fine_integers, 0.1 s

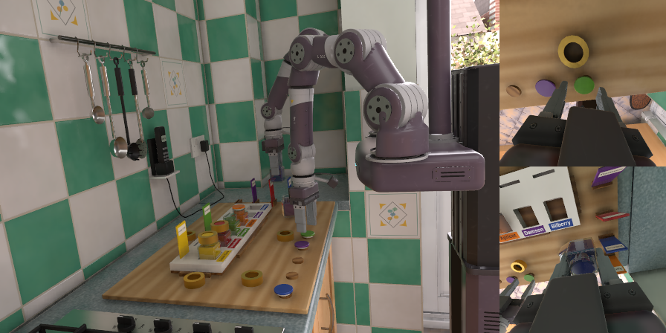R 448 -283 172, -1 0 -100, -3 -100 0, 49. L 305 -7 58, 1 0 -100, -33 -95 0, 57. Base. Camera 122 1064 443, 30 -94 -18, -95 -29 -10
44818,-28283,17224,31411,-493,-152,4943,30528,-687,5799,30981,-5198,81,5658,0,0,0

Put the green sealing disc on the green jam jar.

50006,-25197,13498,31422,-219,103,3922,30454,-622,5672,30975,-5200,37,5658,3,3,0
